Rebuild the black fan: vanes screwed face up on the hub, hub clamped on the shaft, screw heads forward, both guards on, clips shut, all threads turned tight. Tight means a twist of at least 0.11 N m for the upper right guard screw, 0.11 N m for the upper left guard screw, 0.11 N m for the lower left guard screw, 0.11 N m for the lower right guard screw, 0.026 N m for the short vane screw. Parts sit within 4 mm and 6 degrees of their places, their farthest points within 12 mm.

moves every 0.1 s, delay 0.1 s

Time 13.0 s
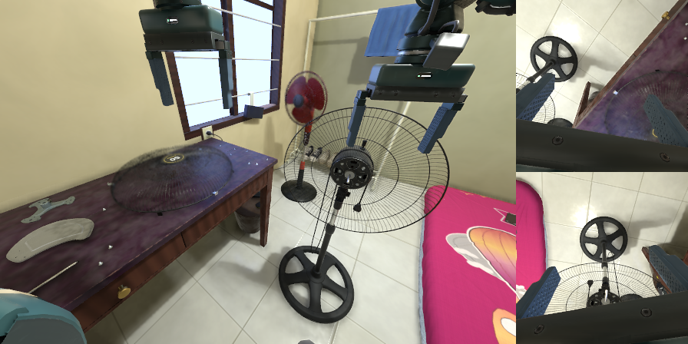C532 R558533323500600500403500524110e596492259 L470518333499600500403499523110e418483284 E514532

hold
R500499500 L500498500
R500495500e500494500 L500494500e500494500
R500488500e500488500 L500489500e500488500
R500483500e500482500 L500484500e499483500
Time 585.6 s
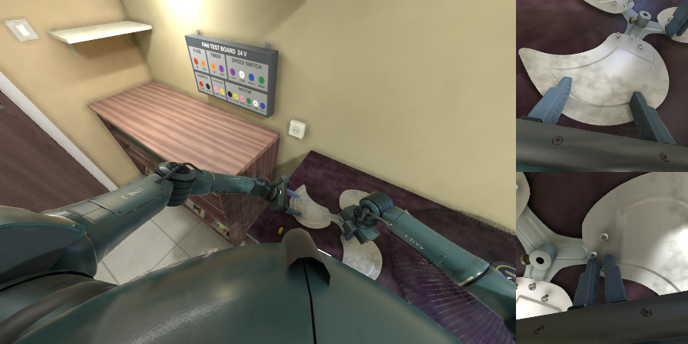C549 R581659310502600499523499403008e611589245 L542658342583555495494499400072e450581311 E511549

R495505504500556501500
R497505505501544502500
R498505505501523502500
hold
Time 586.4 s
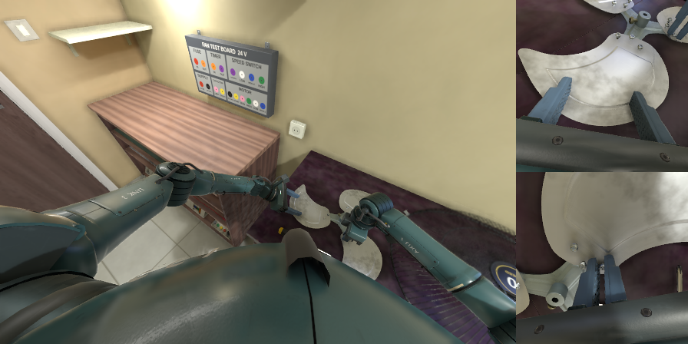C549 R581659310501600498450499414008e607594242 L542658342583555495494499400072e450581311 E511549

hold
R501501501500500500500
hold
hold
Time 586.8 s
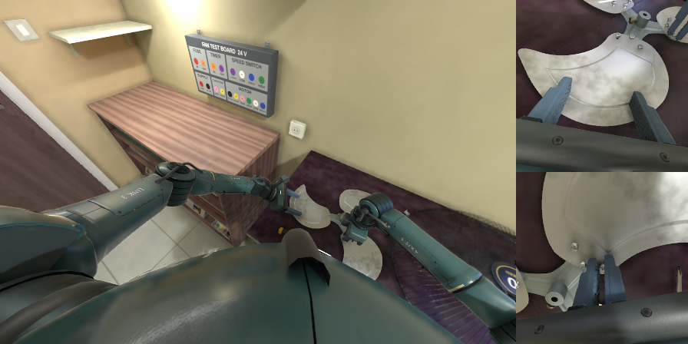C549 R580659309501600499451499413008e607594242 L542658342583555495494499400072e450581311 E511549

hold
R501501501499501500505
R501501501499501500503
hold
hold
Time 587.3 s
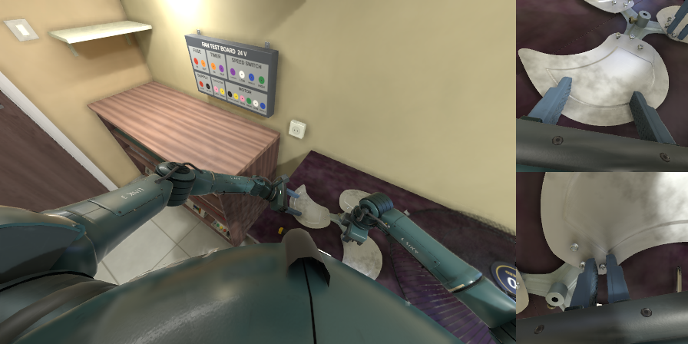C549 R581659309501600498450499413011e607594242 L542658342583555495494499400072e450581311 E511549

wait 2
R499499504500502501500
R498496505501503502500
R499494504
R501495502500497500504
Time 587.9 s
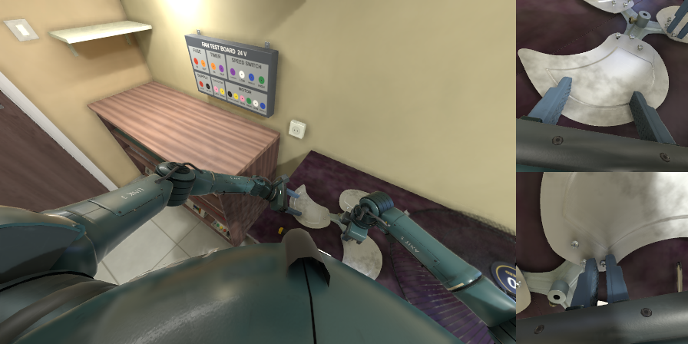C549 R580658310500600499448499415011e607594242 L542658342583555495494499400072e450581311 E511549

R502497502500478500500
R502499502501457500500
R504501502501446501500
R506501501500445501500
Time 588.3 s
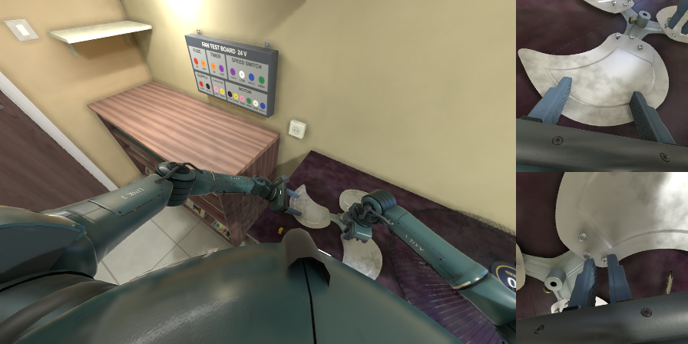C549 R581656310500600500477500403015e610591243 L542658342583555495494499400072e450581311 E511549

R509501501500444500500
R510502502501444500500
R510502502501444501500
R510501502500443501500
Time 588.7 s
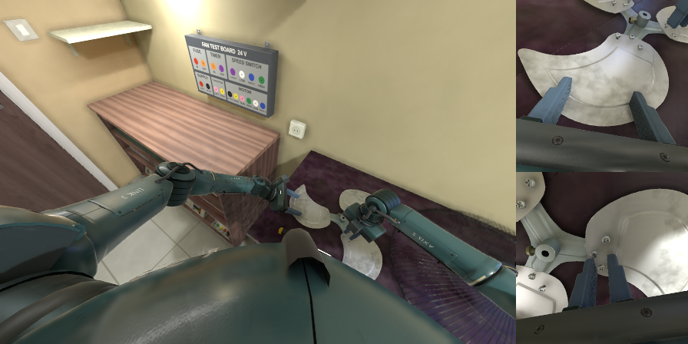C549 R584656311500600500554500416015e614586245 L542658342583555495494499400072e450581311 E511549

R511501502500444500500
R510502502501445500500
R509502501501444500500
R507501501500444500500
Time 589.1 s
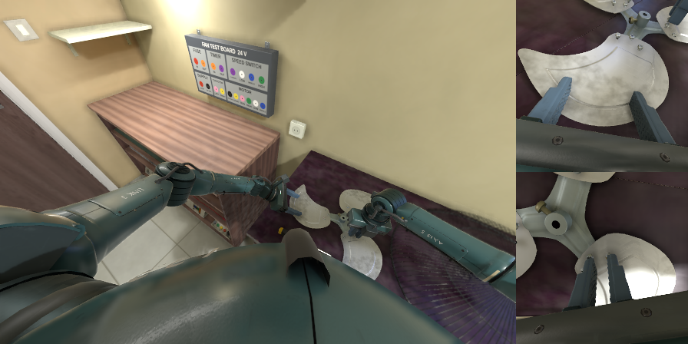C549 R588656311500600500598500483015e618581246 L542658342583555495494499400072e450581311 E511549

R505501502500444501500
R503501502500444501500
R502502501501444500500
R501502501501447500500
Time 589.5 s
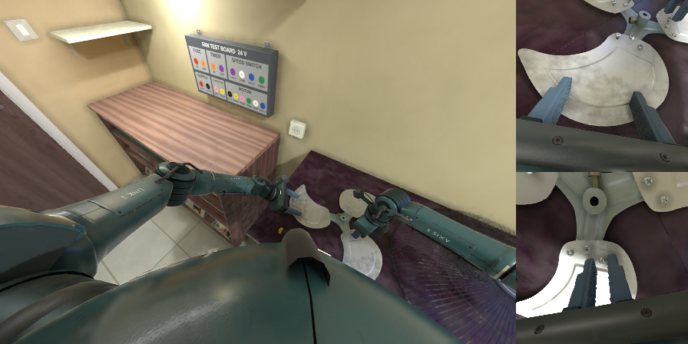C549 R590656311500600499580501560015e620577248 L542658342583555495494499400072e450581311 E511549

R501501501500467500500
R501501502499488500500
R500502501499498501500
hold
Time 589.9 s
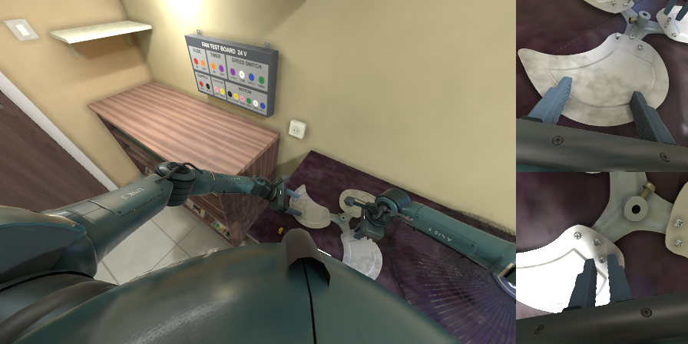C549 R590656311500600500541500591015e620575249 L542658342583555495494499400072e450581311 E511549

hold
R501501501
hold
R501503501500500499500
R502505502
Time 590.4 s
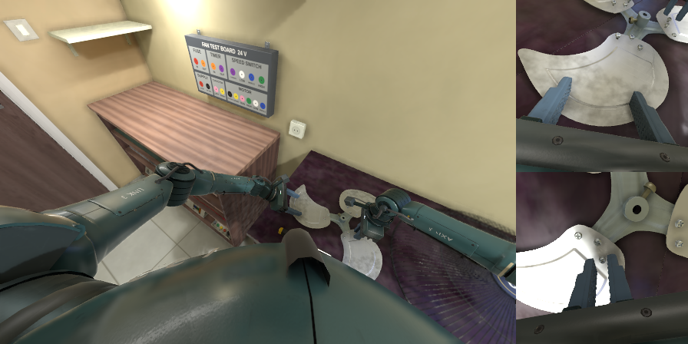C549 R590656311499600499541501591015e620575248 L542658342583555495494499400072e450581311 E511549

R501506502500500499500
R501506502
R500507501
R500507501
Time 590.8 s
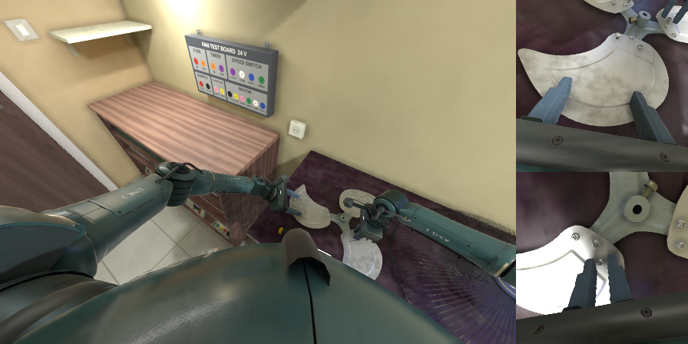C549 R590658311501600500541500591015e620576249 L542658342583555495494499400072e450581311 E511549

R500506501
R500506501
R500501501
hold
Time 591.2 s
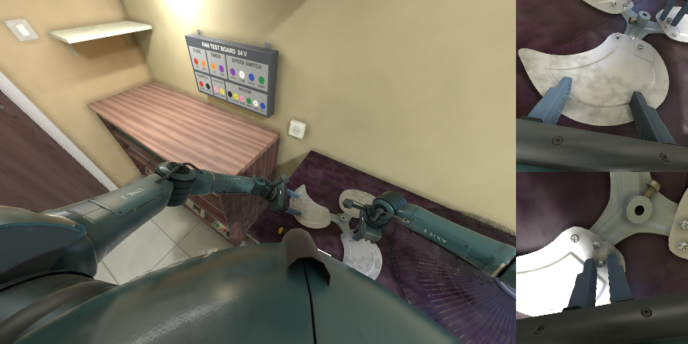C549 R590659311501600500541500591015e619576249 L542658342583555495494499400072e450581311 E511549

hold
hold
hold
hold
R496501504500500500496
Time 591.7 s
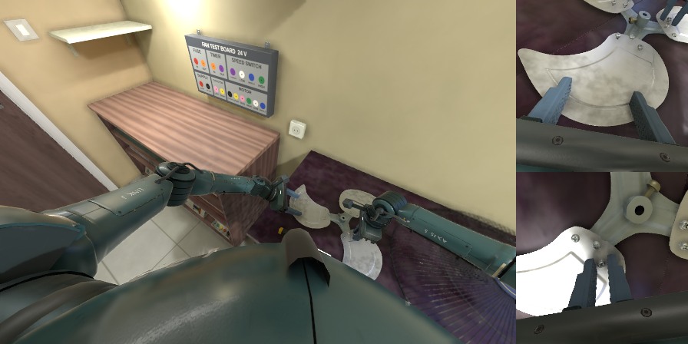C549 R590659311501600500541500591015e619576249 L542658342583555495494499400072e450581311 E511549

R493500505
R494500503
R499501500
R506502497
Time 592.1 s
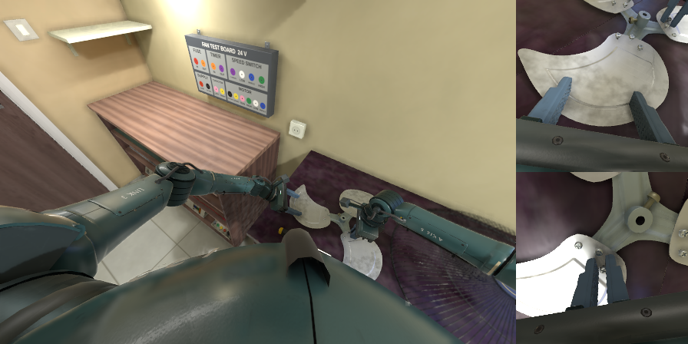C549 R588659312501600500541499591011e619577250 L542658342583555495494499400072e450581311 E511549

R512502495
R512501498
R505501504
R496501508
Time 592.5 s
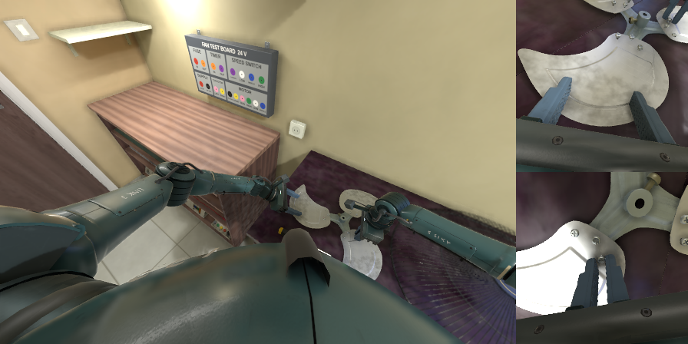C549 R592659310501600500541500591011e620576248 L542658342583555495494499400072e450581311 E511549

R489501509
R490501505
R496501499
R505502495
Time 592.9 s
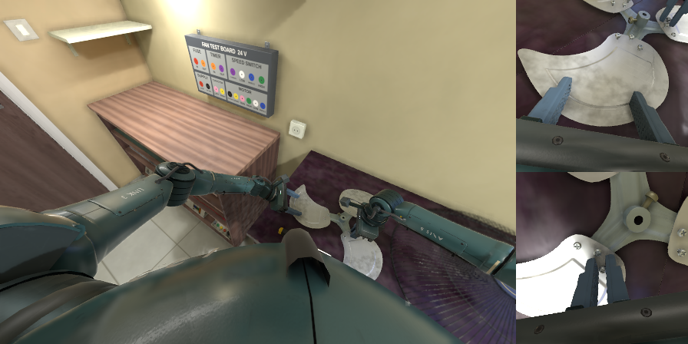C549 R588658312501600500541499591011e619577250 L542658342583555495494499400072e450581311 E511549

R512502494
R511502498
R505502503
R496502508
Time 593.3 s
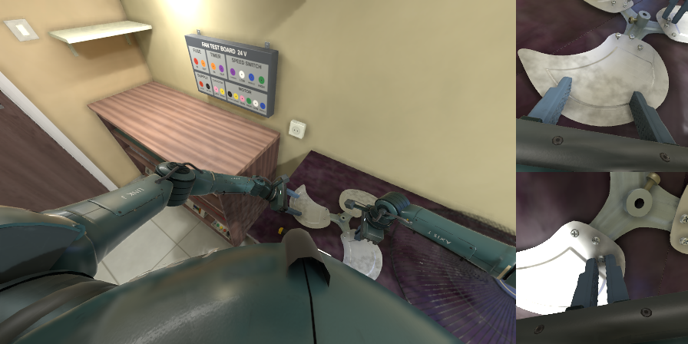C549 R592659310501600500541500591011e620576248 L542658342583555495494499400072e450581311 E511549

R489501508
R489501505
R495501499
R505502495
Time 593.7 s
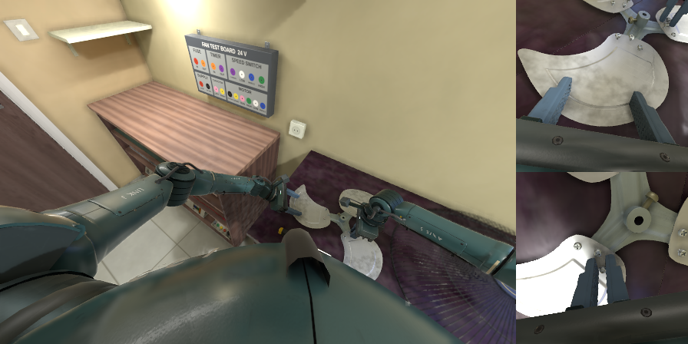C549 R588659312501600500541499591011e619577250 L542658342583555495494499400072e450581311 E511549

R512502494
R511502498
R505502503
R496501508
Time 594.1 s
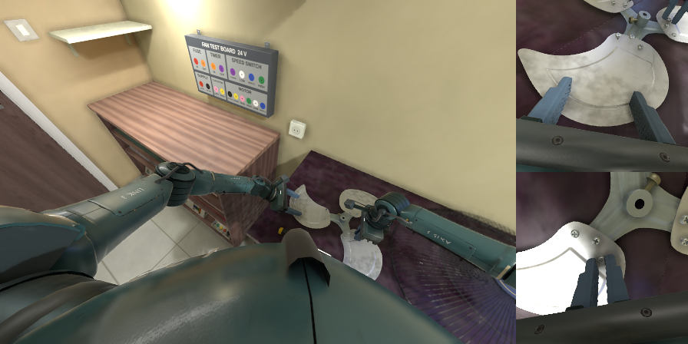C549 R591659310501600500541499591011e620576248 L542658342583555495494499400072e450581311 E511549

R490501509
R490501505
R496501499
R505501495
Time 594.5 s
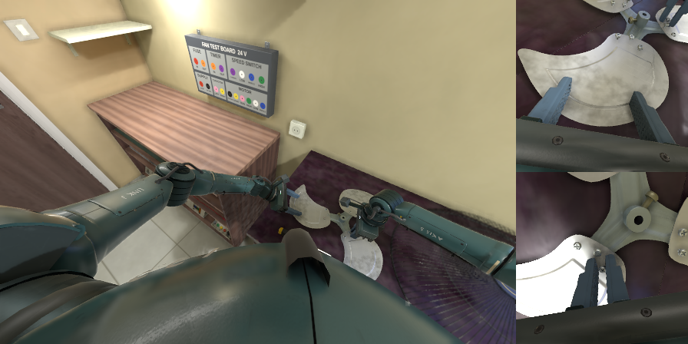C549 R589659312501600500541500591011e619577250 L542658342583555495494499400072e450581311 E511549

R512502494
R511502498
R505502504
R496501508
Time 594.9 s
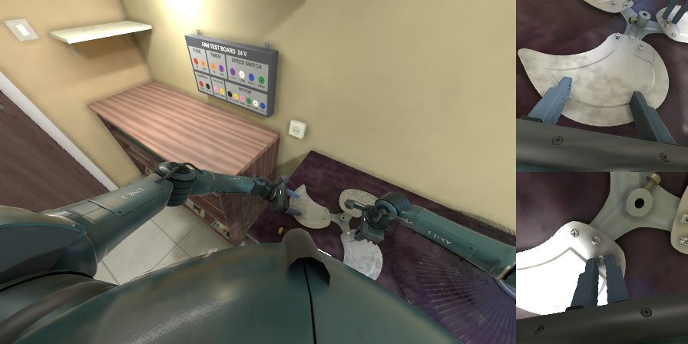C549 R591659310501600500541499591011e620576248 L542658342583555495494499400072e450581311 E511549

R489501508
R490501506
R496501502
R502501499
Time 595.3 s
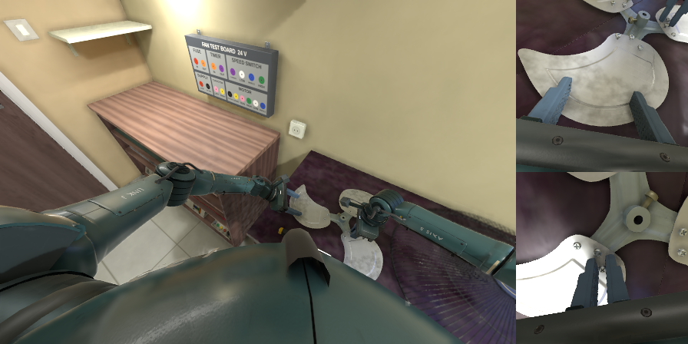C549 R589659312501600500541500591011e619577250 L542658342583555495494499400072e450581311 E511549

R506502497
hold
hold
R501501501
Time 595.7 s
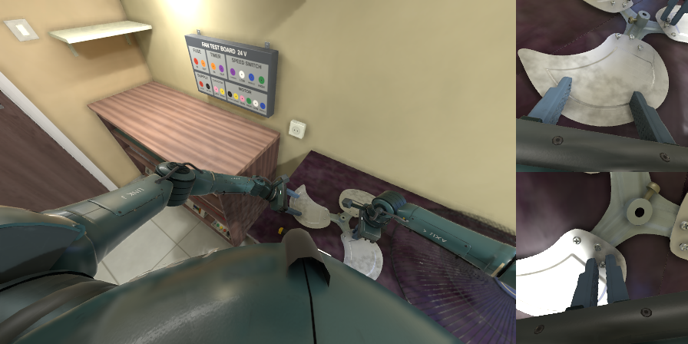C549 R590659311501600500541499591011e619576249 L542658342583555495494499400072e450581311 E511549

hold
hold
R497502503
R495502504
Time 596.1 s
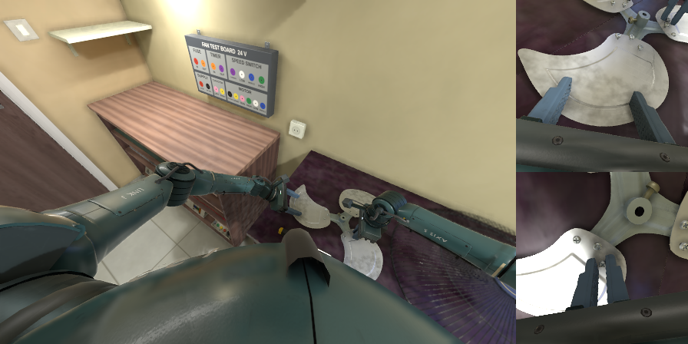C549 R590659311501600500541499591011e619576249 L542658342583555495494499400072e450581311 E511549

R496502503
R500501500
R506501497
R512502495
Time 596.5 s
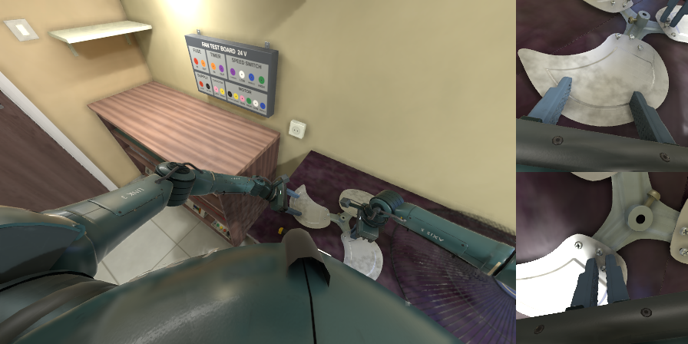C549 R589659312501600500541499591011e619577250 L542658342583555495494499400072e450581311 E511549

R511502498
R505502503
R496501508
R490501509
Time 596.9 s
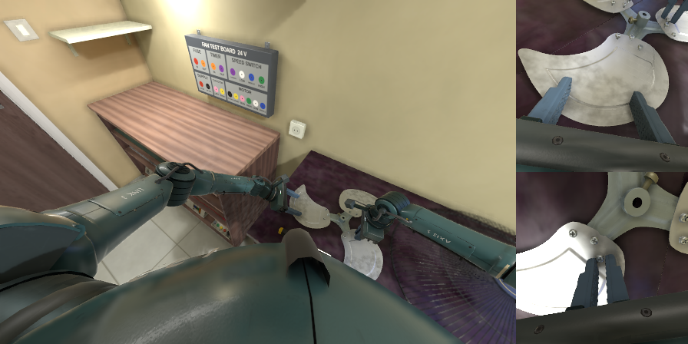C549 R592659311501600500541500591011e620576248 L542658342583555495494499400072e450581311 E511549

R490501505
R496501499
R504502495
R512502494
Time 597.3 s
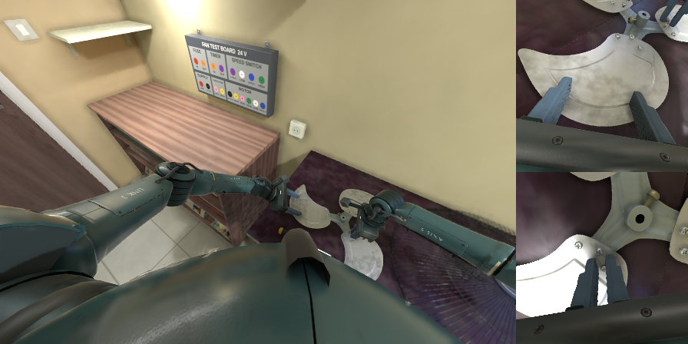C549 R589659312501600500541499591011e619577250 L542658342583555495494499400072e450581311 E511549

R511502498
R505502503
R496501508
R490501508
